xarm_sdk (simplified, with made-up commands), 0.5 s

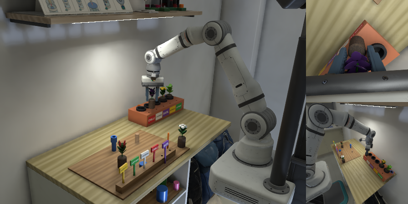R 627 -44 150, 0 0 -100, 72 69 0, 39. Base. Camera -215 1119 665, 55 -76 -35, -80 -59 3
arm.set_servo_cartesian([627.2, -44.5, 150.4, 179.9, -0.2, 133.8])
arm.set_gripper_position(299)
base.move(0.0, 0.0, 0.0)

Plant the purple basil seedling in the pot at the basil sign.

arm.set_servo_cartesian([680.2, -150.3, 159.4, 180.0, 0.0, 133.8])
arm.set_gripper_position(296)
